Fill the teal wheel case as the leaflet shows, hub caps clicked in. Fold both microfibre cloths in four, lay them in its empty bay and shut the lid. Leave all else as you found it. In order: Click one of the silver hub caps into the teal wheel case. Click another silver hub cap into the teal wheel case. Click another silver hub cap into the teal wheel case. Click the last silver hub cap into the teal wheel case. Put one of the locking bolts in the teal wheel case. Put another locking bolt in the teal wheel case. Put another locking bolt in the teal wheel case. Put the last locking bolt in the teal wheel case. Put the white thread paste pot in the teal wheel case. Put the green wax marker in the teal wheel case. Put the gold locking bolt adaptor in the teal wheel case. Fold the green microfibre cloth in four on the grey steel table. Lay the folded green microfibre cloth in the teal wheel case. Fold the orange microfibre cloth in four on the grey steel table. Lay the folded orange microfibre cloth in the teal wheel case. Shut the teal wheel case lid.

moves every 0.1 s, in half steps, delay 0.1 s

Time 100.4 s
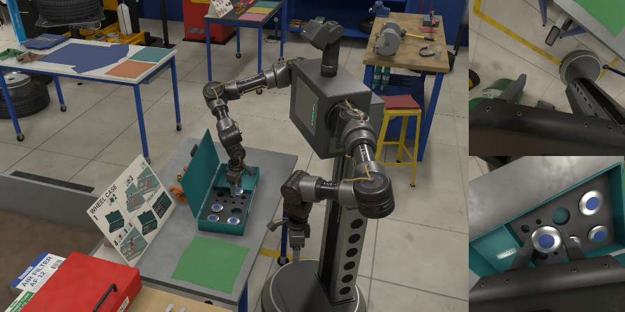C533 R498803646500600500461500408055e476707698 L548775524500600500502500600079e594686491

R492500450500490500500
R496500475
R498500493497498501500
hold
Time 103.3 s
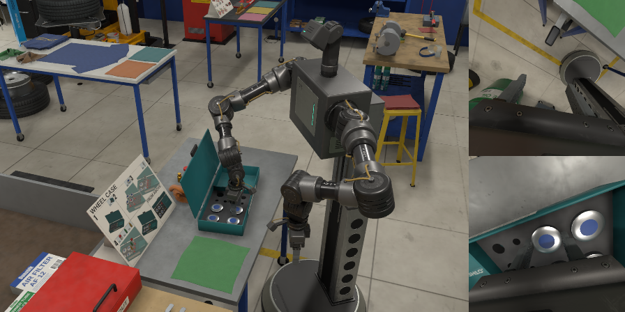C533 R498821637500600500468500405055e483719686 L548775524500600500502500600079e594686491

R500508500
R500500500
hold
hold
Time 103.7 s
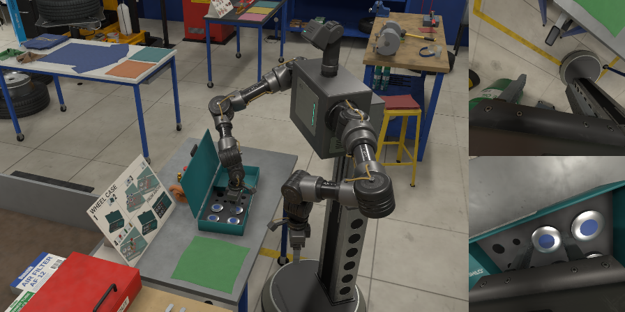C533 R498821637500600500468500405055e483719686 L548775524500600500502500600079e594686491

hold
hold
hold
hold
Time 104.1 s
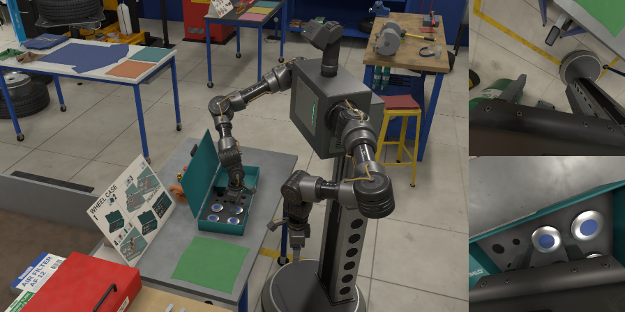C533 R498821637500600500468500405055e483719686 L548775524500600500502500600079e594686491

R500502500
R500504500
R500506500
R500510500
R500512500
R500514500
R500514500
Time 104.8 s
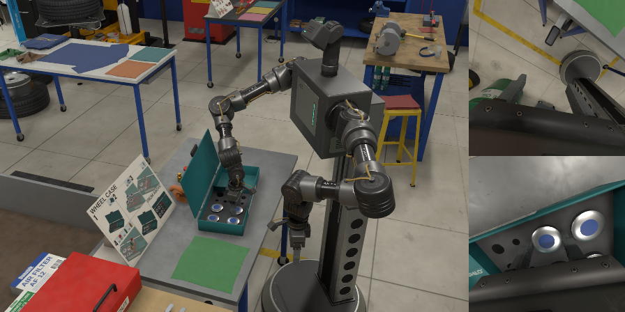C533 R498821637500600500468500405055e483719686 L548775524500600500502500600079e594686491

R500516500
R500518500
R500522500
R500524500
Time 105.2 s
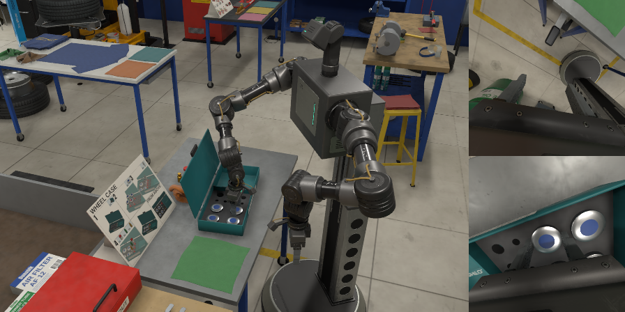C533 R498821637500600500468500405055e483719686 L548774524500600500502500600079e594686491

R498502499
hold
hold
hold
